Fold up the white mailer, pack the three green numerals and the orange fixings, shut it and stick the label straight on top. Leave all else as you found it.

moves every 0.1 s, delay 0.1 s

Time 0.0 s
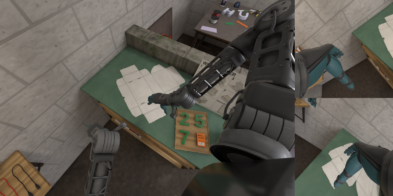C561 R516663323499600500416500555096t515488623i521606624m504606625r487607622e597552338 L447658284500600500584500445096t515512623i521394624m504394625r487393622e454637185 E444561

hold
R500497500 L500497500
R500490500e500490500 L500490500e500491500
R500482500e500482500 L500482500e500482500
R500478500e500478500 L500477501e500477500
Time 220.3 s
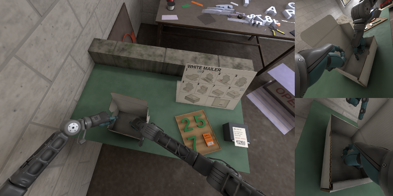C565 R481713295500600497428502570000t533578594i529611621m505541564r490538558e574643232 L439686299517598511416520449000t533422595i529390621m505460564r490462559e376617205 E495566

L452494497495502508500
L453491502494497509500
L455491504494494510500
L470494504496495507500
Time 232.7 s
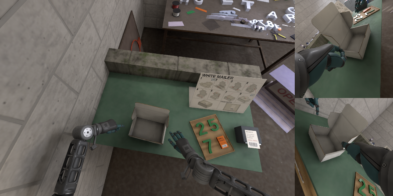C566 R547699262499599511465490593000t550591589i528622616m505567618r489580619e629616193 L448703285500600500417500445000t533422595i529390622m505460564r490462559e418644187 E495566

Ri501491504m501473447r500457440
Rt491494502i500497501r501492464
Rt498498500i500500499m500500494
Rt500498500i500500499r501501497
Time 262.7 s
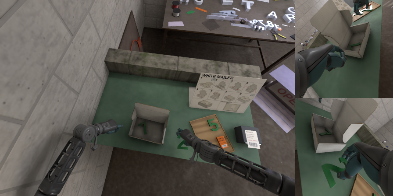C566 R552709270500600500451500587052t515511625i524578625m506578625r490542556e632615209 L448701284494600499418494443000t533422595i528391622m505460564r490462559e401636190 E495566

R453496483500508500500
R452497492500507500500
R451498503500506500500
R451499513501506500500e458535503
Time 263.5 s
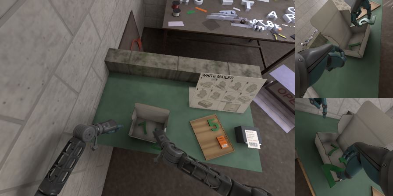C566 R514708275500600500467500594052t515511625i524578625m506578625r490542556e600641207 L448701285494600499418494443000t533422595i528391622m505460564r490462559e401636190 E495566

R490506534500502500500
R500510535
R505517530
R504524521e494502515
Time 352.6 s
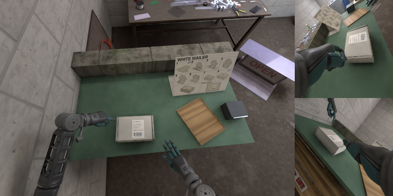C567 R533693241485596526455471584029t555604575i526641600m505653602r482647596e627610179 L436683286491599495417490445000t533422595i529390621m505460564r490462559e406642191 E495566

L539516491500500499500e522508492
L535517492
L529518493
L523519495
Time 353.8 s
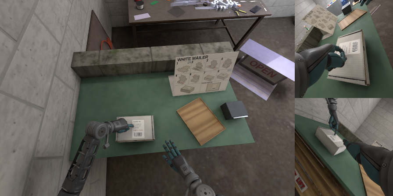C567 R533693241485596526455470584029t555604575i526641600m505653602r482647596e627610179 L460697281493600495417492445000t533422595i529390621m505460564r490462559e418646187 E495566

L500508500
L499507500
hold
L499504498499500501500
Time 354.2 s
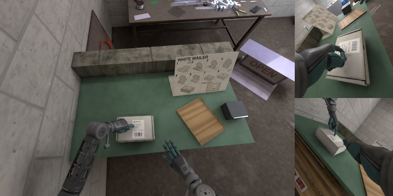C567 R533693241485596526455470584029t555604575i526641600m505653602r482647596e627610179 L460699281494600496417493445000t533422595i530389621m505460564r490462559e418646187 E495566

hold
Li499501501
L500503499i499502501
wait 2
L499503501i499502501
L499503504
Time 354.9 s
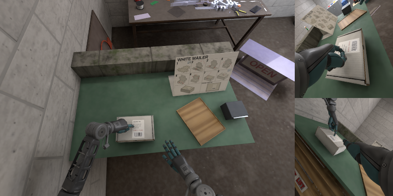C567 R533693241485596526455470584029t555604575i526641600m505653602r482647596e627610179 L460699281494600496416493445000t533422595i529389621m505460564r490462559e418646187 E495566

L499503506
L499503508i498502501
L498503508i497502501
L498503508
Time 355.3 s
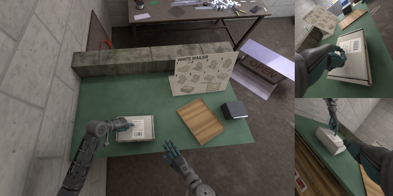C567 R533693241485596526455470584029t555604575i526641600m505653602r482647596e627610179 L460699284494600496416493446000t533422595i531389621m505460564r490462559e418646189 E495566

L498503508i496503501
L498503508
L497503508
L497503508i496504501
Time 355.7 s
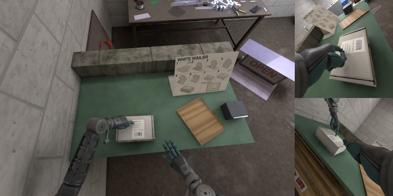C567 R533693241485596526455470584029t555604575i526641600m505653602r482647596e627610179 L459699287495600496416493446000t533422595i530389621m505460564r490462559e418646192 E495566

L497503508
L498503508
L498504506i496504502
L498504503
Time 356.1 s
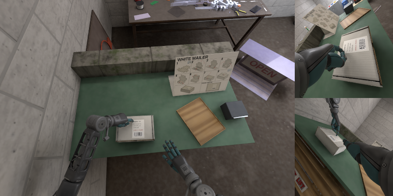C567 R533693241485596526455470584029t555604575i526641600m505653602r482647596e627610179 L459699290495600496416493446000t533422595i529391621m505460564r490462559e418646195 E495566

hold
L498504500
Li497503501
Li497502501
hold
L495493500
L486479499499499504500
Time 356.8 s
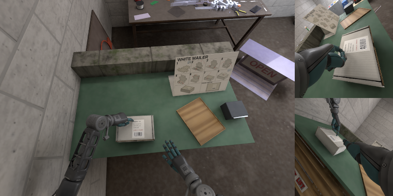C567 R533693241485596526455470584029t555604575i526641600m505653602r482647596e627610179 L458698290494600496416493446000t533422595i527392622m505460564r490462559e418646195 E495566

L475471499499499504500i499500500
L465472498i502498499
L458476498i503498499
L453479498e478491496
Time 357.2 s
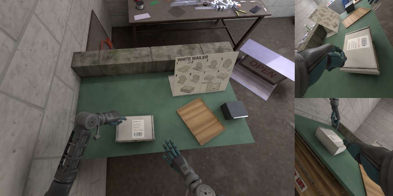C567 R533693241485596526455470584029t555604575i526641600m505653602r482647596e627610179 L447688289491599495417490445000t533422595i527391622m505460564r490462559e412644195 E495566

L452481499e479491496
L452481499e479489497
L462485499
L480493499
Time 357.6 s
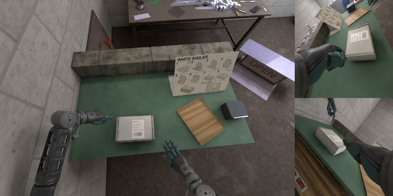C567 R533693241485596526455470584029t555604575i526642600m505653602r482647596e627610179 L428679289491599495417490445000t533422595i529390622m505460564r490462559e403640193 E495566

hold
hold
hold
hold
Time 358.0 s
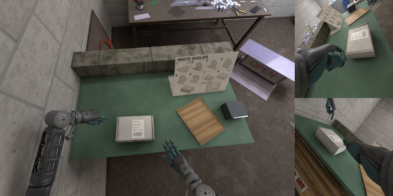C567 R533693241485596526455470584029t555604575i526642600m505653602r482647596e626610179 L425679289491599495417490445000t533422595i529390622m505460564r490462559e401639193 E495566

hold
hold
hold
hold
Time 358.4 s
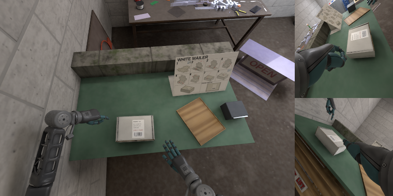C567 R533693241485596526455470584029t555604575i526642599m505653602r482647596e627610179 L425679289491599495417489445000t533422595i529390622m505460564r490462559e401639193 E495566

hold
hold
hold
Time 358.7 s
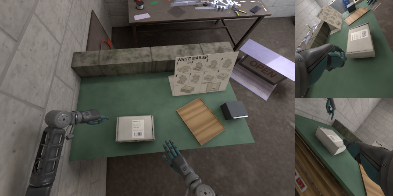C567 R533693241485596526455470584029t555604575i526642599m505653602r482647596e627610179 L425679289491599495417489445000t533422595i529390622m505460564r490462559e401639193 E495566

hold
hold
hold
hold
hold
hold
hold
hold
hold
hold
hold
hold
hold
hold
hold
Ri501502497
hold
hold
hold
hold
hold
hold
hold
hold
hold
hold
hold
hold
hold
hold
hold
hold
hold
hold
hold
hold
hold
hold
hold
hold
hold
hold
hold
hold
hold
hold
hold
hold
hold
hold
hold
hold
hold
hold
hold
hold
hold
hold
hold
hold
hold
hold
hold
hold
hold
hold
hold
hold
hold
hold
hold
hold
hold
Ri500502497
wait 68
done
